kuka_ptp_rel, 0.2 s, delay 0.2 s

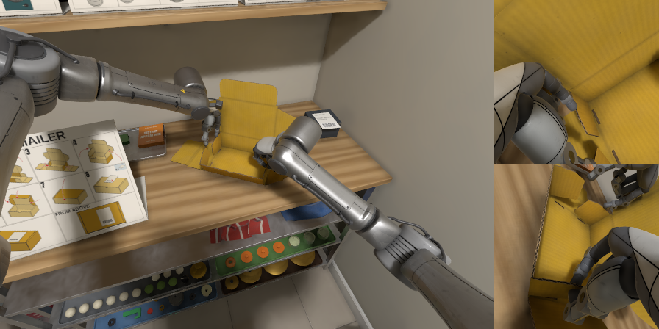R joints 43 20 -41 104 30 -80 3, 664 -16 65, 21 -14 -97, 59 81 1, 0, tips 19 44 121, 22 59 123, 7 49 68, -11 46 60. L joints 93 47 -107 85 82 -44 53, 764 192 95, -21 5 -98, -96 18 21, 45, tips 12 -8 133, 17 -93 135, 6 -47 81, -11 -43 72. Torso joints 743. Base. Head 5 44. Camera 132 7 586, 71 6 -70, 9 -100 0

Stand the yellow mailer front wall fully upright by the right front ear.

R: PTP_REL {A1 0.12, A2 -0.17, A3 -0.15, A4 -2.36, A5 0.17, A6 1.93, A7 -1.01}
L: GRIP(51.9)
